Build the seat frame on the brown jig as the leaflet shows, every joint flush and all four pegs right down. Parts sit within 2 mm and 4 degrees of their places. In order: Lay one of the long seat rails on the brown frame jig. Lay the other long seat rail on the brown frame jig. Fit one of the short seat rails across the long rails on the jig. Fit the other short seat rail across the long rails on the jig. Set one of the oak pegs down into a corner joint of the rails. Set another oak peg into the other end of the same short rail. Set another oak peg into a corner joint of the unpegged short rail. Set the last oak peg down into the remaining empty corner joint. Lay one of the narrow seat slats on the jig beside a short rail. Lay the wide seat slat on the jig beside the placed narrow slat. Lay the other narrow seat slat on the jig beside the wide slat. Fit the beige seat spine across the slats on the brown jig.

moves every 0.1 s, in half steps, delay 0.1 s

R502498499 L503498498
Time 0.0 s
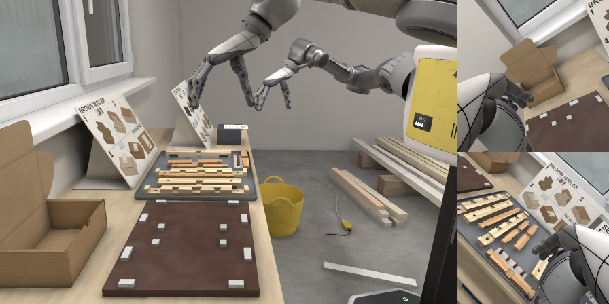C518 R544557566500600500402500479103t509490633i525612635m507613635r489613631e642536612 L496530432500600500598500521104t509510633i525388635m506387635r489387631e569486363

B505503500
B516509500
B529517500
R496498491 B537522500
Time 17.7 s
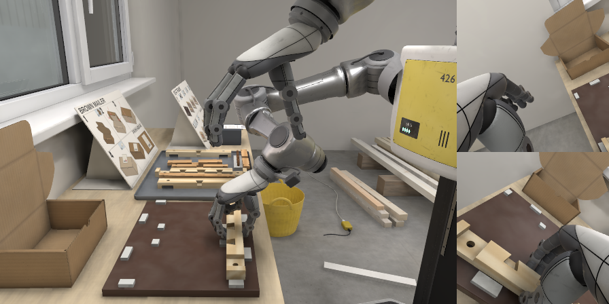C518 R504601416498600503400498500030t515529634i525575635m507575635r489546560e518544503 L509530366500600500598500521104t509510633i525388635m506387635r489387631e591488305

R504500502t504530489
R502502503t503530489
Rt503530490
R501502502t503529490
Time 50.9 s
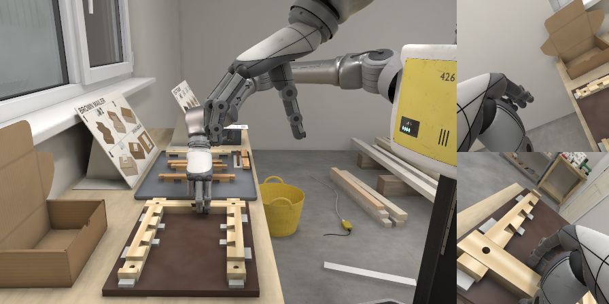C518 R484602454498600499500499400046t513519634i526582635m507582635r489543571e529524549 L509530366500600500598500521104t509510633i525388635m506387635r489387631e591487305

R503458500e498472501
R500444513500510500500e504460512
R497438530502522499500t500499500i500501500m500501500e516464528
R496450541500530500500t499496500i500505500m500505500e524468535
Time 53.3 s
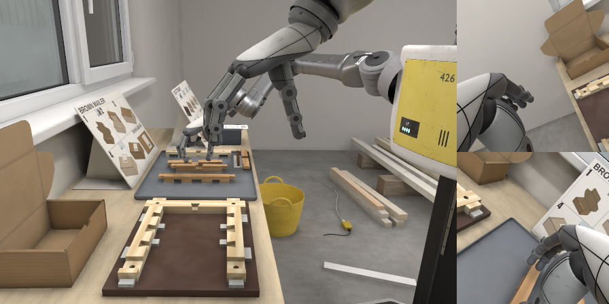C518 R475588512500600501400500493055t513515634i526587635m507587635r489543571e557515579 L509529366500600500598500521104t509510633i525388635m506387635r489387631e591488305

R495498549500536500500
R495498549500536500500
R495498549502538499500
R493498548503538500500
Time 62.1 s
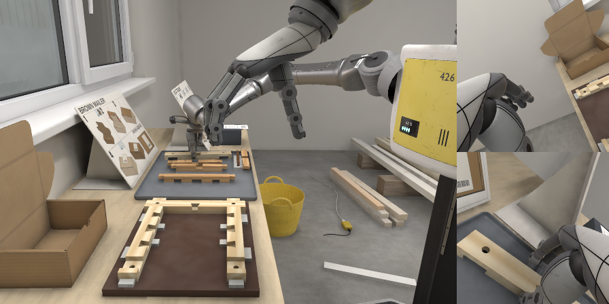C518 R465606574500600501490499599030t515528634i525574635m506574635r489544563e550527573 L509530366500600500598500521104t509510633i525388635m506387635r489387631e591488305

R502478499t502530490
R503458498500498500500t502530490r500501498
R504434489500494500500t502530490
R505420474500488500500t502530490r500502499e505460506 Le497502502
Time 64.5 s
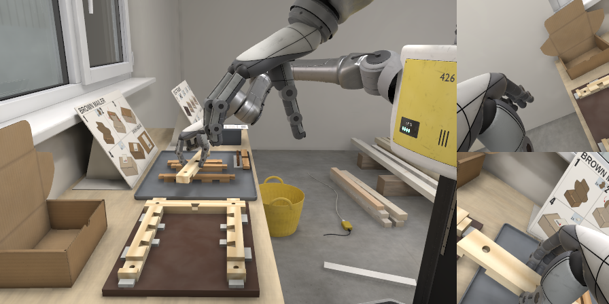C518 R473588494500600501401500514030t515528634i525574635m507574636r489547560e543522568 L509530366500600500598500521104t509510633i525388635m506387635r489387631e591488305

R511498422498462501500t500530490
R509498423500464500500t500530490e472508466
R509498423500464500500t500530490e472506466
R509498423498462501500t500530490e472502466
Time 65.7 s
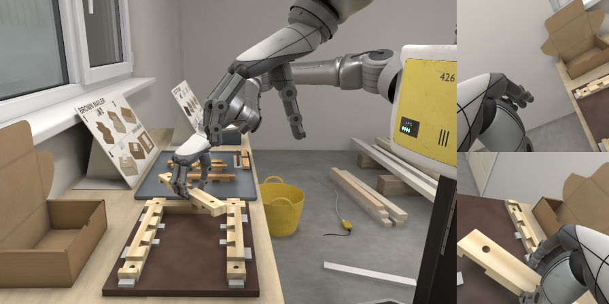C518 R478588440499600501427500432030t515528634i525574635m507574636r489547560e525525542 L509530366500600500598500521104t509510633i525388635m506387635r489387631e591488305

R509498423500464500500t499530490
R511496424498462501500t499530490e475486441
R511496424498462501500t499530490
R509496423498464501500t499530490
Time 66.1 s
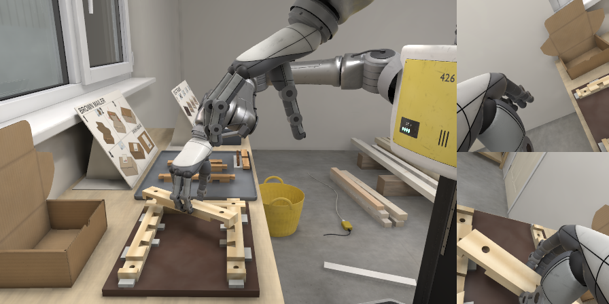C518 R480588425499600501446500416030t515528634i526574635m507574636r489547560e521524532 L509530366500600500598500521104t509510633i525388635m506387635r489387631e591488305

R511496422499464498500t499530490
R511496424500462500500t499530490
R509496423498462501500t499530490
R511498424498464501500t499530490
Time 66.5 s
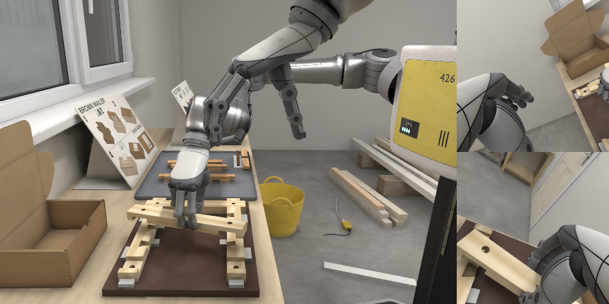C518 R482588406499600500475500403030t515528634i526574635m507574636r489547560e516520513 L509530366500600500598500521104t509510633i525388635m506387635r489387631e591488305

R510502430498466501500t498530490
R509508438498470501500t498530490
R507520452500476500500t498530490
R506530468500484500500t498530490e503526450
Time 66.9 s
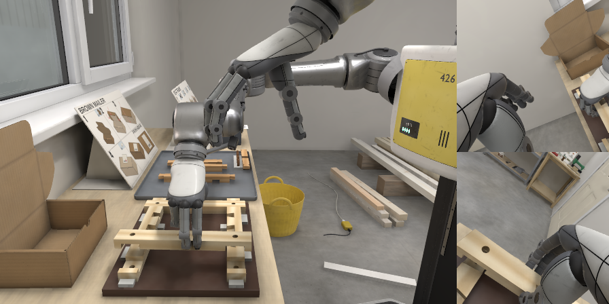C518 R483590393499600500496500400030t515528634i526574635m507574636r489547560e515522501 L509530366500600500598500521104t509510633i525388635m506387635r489387631e591488305

R504530485498492501500t498530490e503522470
R503524498t498530490
R502512503t498530490
Rt498530490
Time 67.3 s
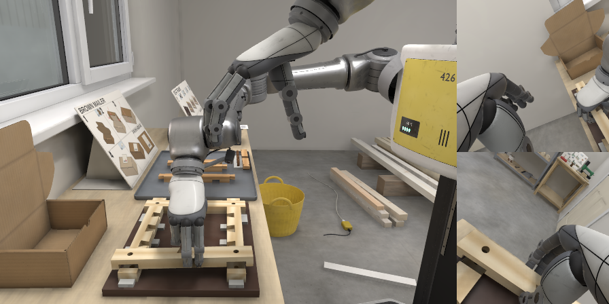C518 R483597390499600500501500400030t515528634i526574635m507574636r489547560e515526494 L509530366500600500598500521104t509510633i525388635m506387635r489387631e591487305

Rt498530490
Rt498530490
Rt498530490
Rt498530490
R501498504t498530490
R502498506t498530490
Rt498530490m500485494
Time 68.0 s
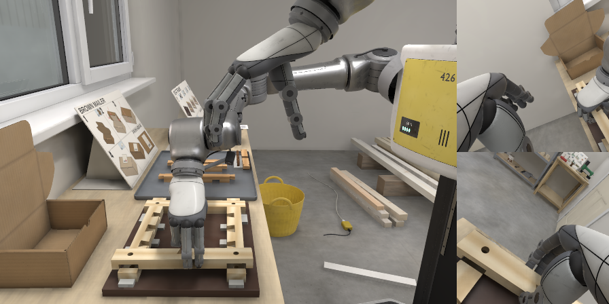C518 R483597390499600500501500400030t515528634i526574635m507574636r489547560e515527495 L509530366500600500598500521104t509510633i525388635m506387635r489387631e591488305

R502496503t498530490
Rt498530490
Rt498530490
R502500503t498530490
R502504503500502503500t498530490
R502508503498502504500t498530490
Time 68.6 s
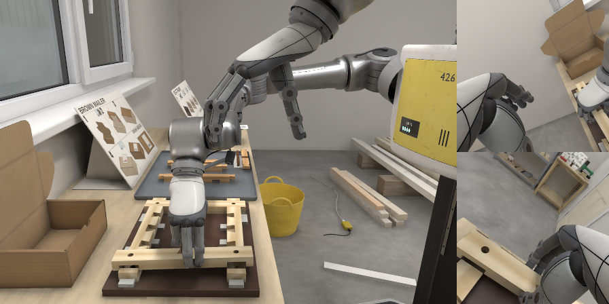C518 R483597391499600500501500400030t515528634i526574635m508574636r489547560e515527495 L509530366500600500598500521104t509510633i525388635m506387635r489387631e591488305

R502508503t498530490
R502506503t498530490
R502504503t498530490
R502502506t498530490
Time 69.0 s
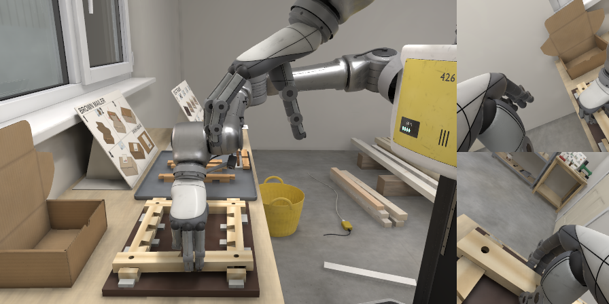C518 R483599391498600499500499400030t515528634i526574635m508574636r489547560e516528496 L509530366500600500598500521104t509510633i525388635m506387635r489387631e591488305

Rt498530490
R500500503t498530490
R499498498t498530490
R499498496t498530490
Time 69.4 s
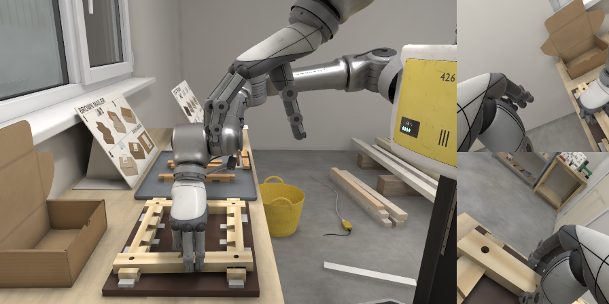C518 R483600391498600499500499400030t515528634i526574635m508574636r489547560e516529496 L509530366500600500598500521104t509510633i525388635m506387635r489387631e591488305

R503498498t498530490
R506498501t498530490
R506498505t498530490
R503498508t498530490
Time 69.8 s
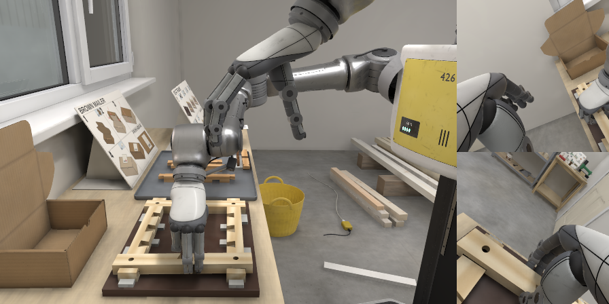C518 R483600390498600499500499400030t515528634i526574635m508574636r489547560e516529495 L509530366500600500598500521104t509510633i525388635m506387635r489387631e591488305

R500500507t498530490
R498500504t498529490
R500500500t498530490
R500498497t498530490
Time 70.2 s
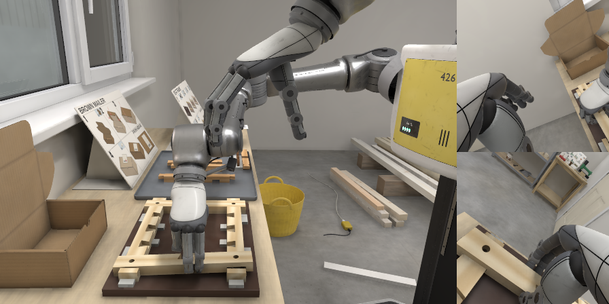C518 R483600391498600499500499400030t515528634i526574635m508574636r489547560e516529495 L509530366500600500598500521104t509510633i525388635m506387635r489387631e591488305

R503498498t498530490
R504500499t498530490
R504500502t498530490
R504500505t498530490
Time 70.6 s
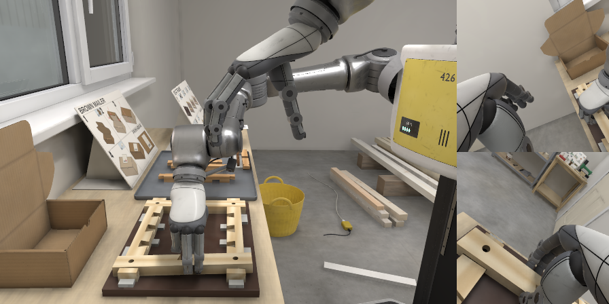C518 R483601390498600499500499400030t515528634i526574635m508574636r489547560e516529495 L509530366500600500598500521104t509510633i525388635m506387635r489387631e591488305

R504502505t498530490
R502506503t498530490
R501506502t498530490
R502504503t498530490
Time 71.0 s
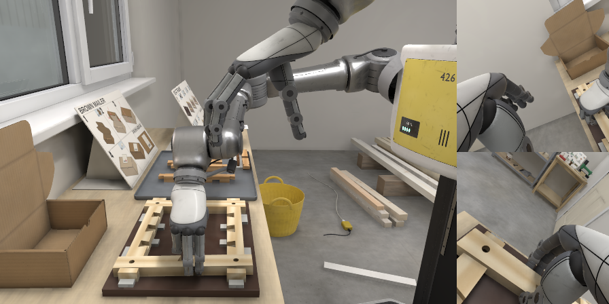C518 R483602391498600499500499400030t515528634i526574635m508574636r489547560e516530495 L509530366500600500598500521104t509510633i525388635m506387635r489387631e591488305

Rt499530490
R502500503t499530490
Rt499530490
Rt499530490
Rt499517495i499492498m499491497
Rt500502500i500499500m500499500
Rt500499500i500501500m500501500
hold
R501498502t500500499i500501500
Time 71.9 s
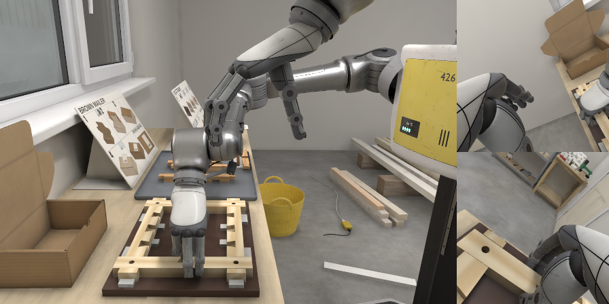C518 R483602391497600499500499400034t514526634i526576635m508576636r489547560e516531495 L509530366500600500598500521104t509510633i525388635m506387635r489387631e591488305

Rt500499500m500501500
Rt499496500i500504500m500504500
Rt499492500i500507500m500508499r500498505
Rt499494500m499505499r500497507
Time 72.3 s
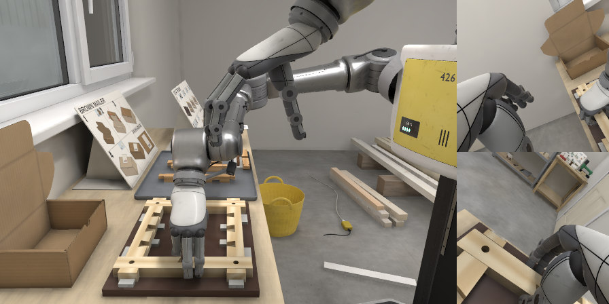C518 R483602391498600499500499400042t514521634i526580635m508580636r489546562e516531495 L509530366500600500598500521104t509510633i525388635m506387635r489387631e591488305

Rt500498500i499502500r500497507
R502498503r500499505
Rr500500504
hold
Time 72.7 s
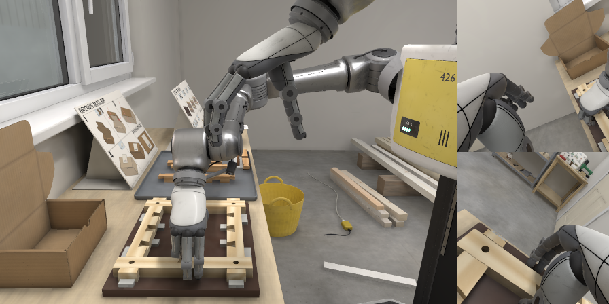C518 R483602391497600499500499400047t513519634i525582635m507583635r489544570e516531495 L509530366500600500598500521104t509510633i525388635m506387635r489387631e591488305

hold
R503496500
R503494500
R502484503
R502468503
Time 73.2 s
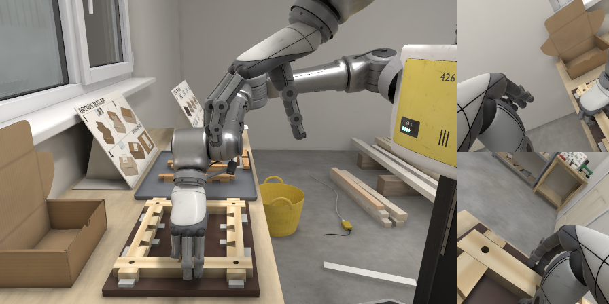C518 R483602391498600499500499400047t513519634i525582635m507583635r489544571e516530495 L509530366500600500598500521104t509510633i525388635m506387635r489387631e591488305

R501450502e496466498
R501434502e497458502
R502430503
R502440503
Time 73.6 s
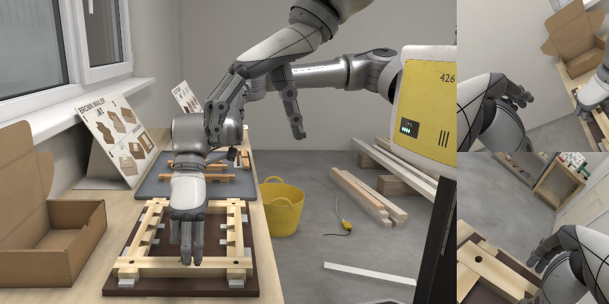C518 R483592391497600499500499400047t513519634i525582635m507583635r489544571e515524496 L509530366500600500598500521104t509510633i525388635m506387635r489387631e591488305

R500458503
R501478502
hold
hold
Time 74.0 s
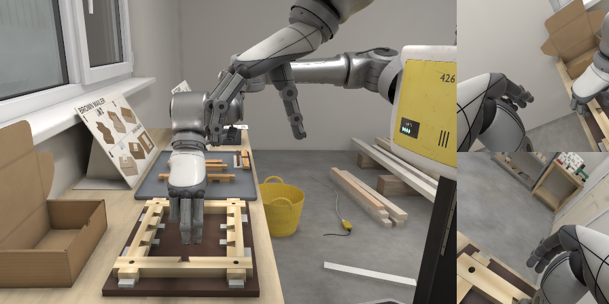C518 R483583391497600499500499400047t513519634i525582635m507583635r489544571e515519497 L509530366500600500598500521104t509510633i525388635m506387635r489387631e591488305

hold
Rt500497501i500504501m500496499
Rt498489502i497513502m499482489
Rt497479501i495521501m499468468
Rt496476498i492520498m500471458
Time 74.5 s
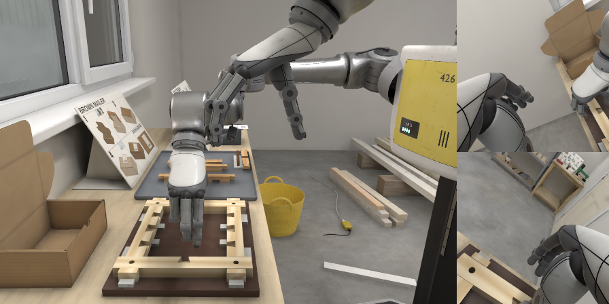C518 R483583391497600499500499400053t512511636i523592637m506568627r489544571e515519497 L509530366500600500598500521104t509510633i525388635m506387635r489387631e591488305

Rt498483497i494515497m501488465
Rm501499481
Ri499504499m500499490
hold
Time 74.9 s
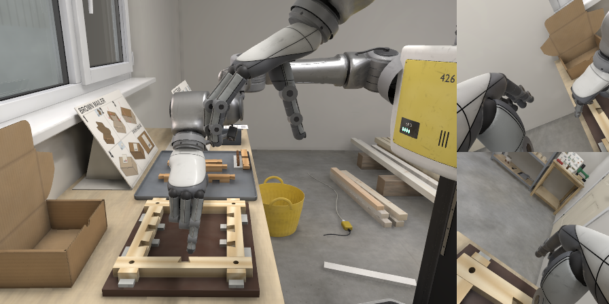C518 R483583391497600499500499400073t509490633i516612634m507548583r489544571e515519497 L509530366500600500598500521104t509510633i525388635m506387635r489387631e591488305

R504498505500502500500t500502500i500499500m500499497
R506498521t501505500i500495501
R507498540500504500500t501508501i500493501
R512500566500508500500t502509500i500491500
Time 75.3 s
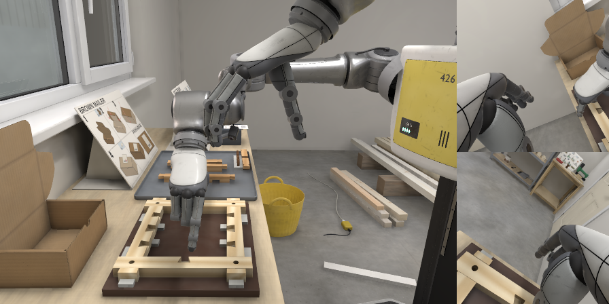C518 R484583395497600499498499400065t510496634i516607635m507547580r489544571e515519502 L509530365500600500598500521104t509510633i525388635m506387635r489387631e591488305

R515502586500508500500t502510500i500490500e506490581
R517502600500510500500t502510500i500490500e511490592
R518500604500510500500t502510500i500490500e518494597
R521504607500510497500t502510500i500490500e525494599
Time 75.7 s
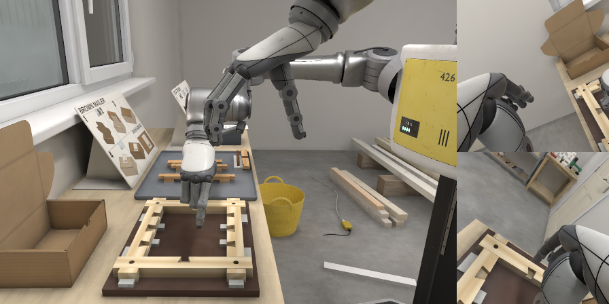C518 R487584415496600499491499400045t512509634i517593635m507547580r489544571e518516522 L509530366500600500598500521104t509510633i525388635m506387635r489387631e591487305

R521504607500512497500t502511500i500490500e529492591
R519504606500512497500t502511500i500490500
R519502606500510497500t502509500i500489500
R518502607502510499500t501507500i500489500
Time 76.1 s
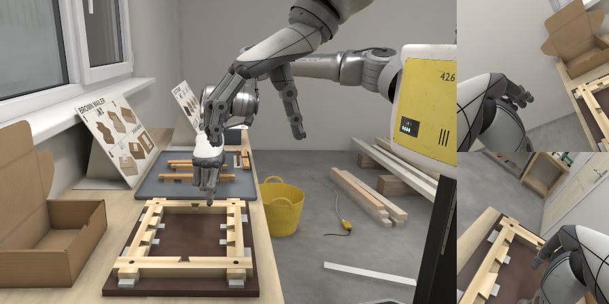C518 R491585437497600499483498402025t514522634i517580635m507547580r489544571e526514543 L509530366500600500598500521104t509510633i525388635m506387635r489387631e591487305

R519502606502512499500t501506500i500489500
R519502606500512497500t501507501i499495500
R519504606500510497500t502509501i500495500e557478572
R519504606502510499500t500500499i500496499
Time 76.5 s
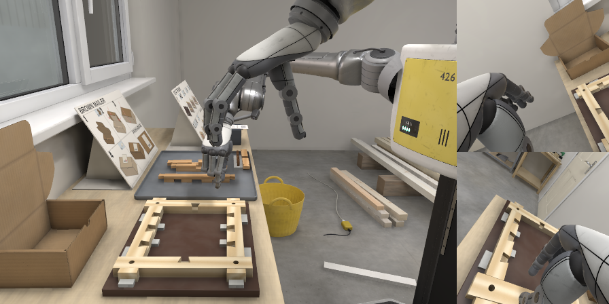C518 R495585460498600499474498403012t515531635i516571636m507547580r489544571e538511562 L509530366500600500598500521104t509510633i525388635m506387635r489387631e591488305

R519502606502510499500t500505498i501489498m500500498r500500499
R518502604502510499500t500502500i500498500m500500501r500500501
R518502604500512497500t500505500i500499500m500499500r500499500
R518502604500512497500t501509498i501495498m500500497r500500497
